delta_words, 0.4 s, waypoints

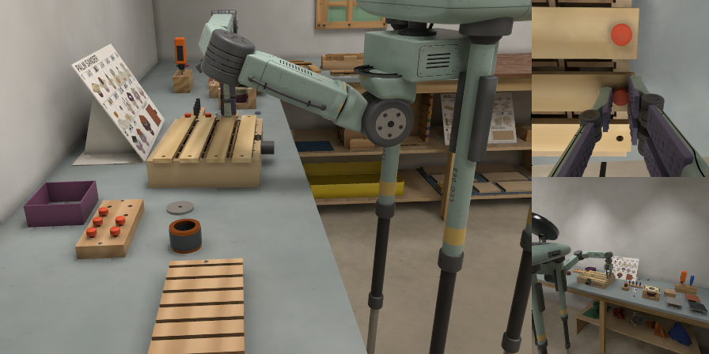R -116 357 1397, 0 100 0, 1 0 100, 15. Base. Camera 455, -1 38 93, 100 1 0

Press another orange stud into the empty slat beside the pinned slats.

R tipaway 0 open 10 B500500500
